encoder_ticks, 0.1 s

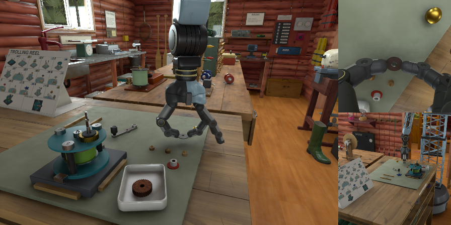R joints 10 75 -9 98 48 11 103, 633 -173 937, 0 0 -100, -95 -31 0, 23, tips 0 -25 158, 30 106 170, 0 21 160, -30 106 171. Torso joints 935. Camera 551 377 1223, 21 -91 -35, -97 -23 1
2157,2904,1951,3158,2599,2173,3215,23,0,-25,158,30,106,170,0,21,160,-30,106,171,935

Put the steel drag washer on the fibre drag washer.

2150,2849,1943,3199,2561,2188,3250,8,0,-23,157,30,107,170,0,18,158,-30,106,171,936
